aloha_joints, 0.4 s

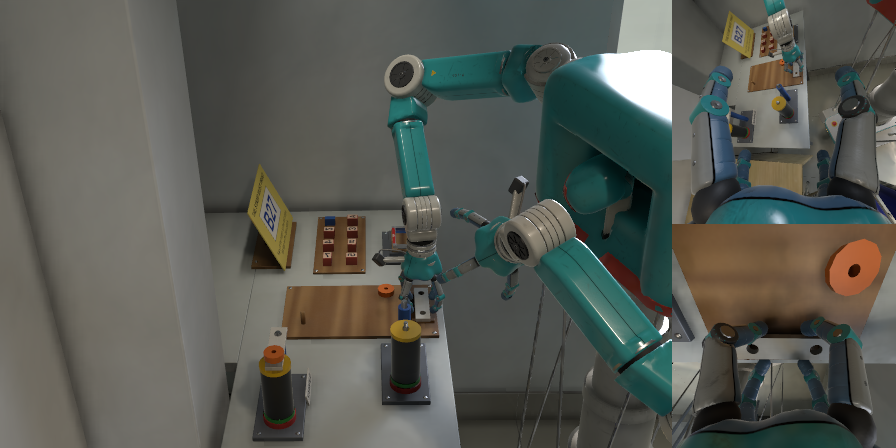R joints 54 65 -102 117 53 -51 -126, 290 -312 19, 0 2 -100, -92 -40 0, 52, tips 0 -32 123, 33 0 123, 0 33 123, -32 0 123. L joints 51 45 -33 123 -84 70 -88, 359 53 376, -5 -78 -63, -95 -16 27, 126, tips 0 73 123, 73 0 123, 0 -73 123, -73 0 123. Torso joints 517. Base. Camera 903 1018 1091, -26 -82 -51, -94 33 -4
[0.884, 0.792, -0.579, 2.147, -1.473, 1.226, -1.538, 1.00, 0.000, 0.073, 0.123, 0.073, 0.000, 0.123, 0.000, -0.073, 0.123, -0.073, 0.000, 0.123, 0.949, 1.137, -1.778, 2.038, 0.923, -0.896, -2.203, 0.41, 0.000, -0.032, 0.123, 0.033, 0.000, 0.123, 0.000, 0.033, 0.123, -0.032, 0.000, 0.123, 0.517, 0.000, 0.000, 0.000]

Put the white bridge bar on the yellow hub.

[0.884, 0.792, -0.579, 2.146, -1.473, 1.226, -1.538, 1.00, 0.000, 0.073, 0.123, 0.073, 0.000, 0.123, 0.000, -0.073, 0.123, -0.073, 0.000, 0.123, 0.949, 1.137, -1.778, 2.039, 0.923, -0.896, -2.203, 0.22, 0.000, -0.022, 0.121, 0.018, 0.000, 0.119, 0.000, 0.018, 0.119, -0.017, 0.000, 0.119, 0.517, 0.000, 0.000, 0.000]
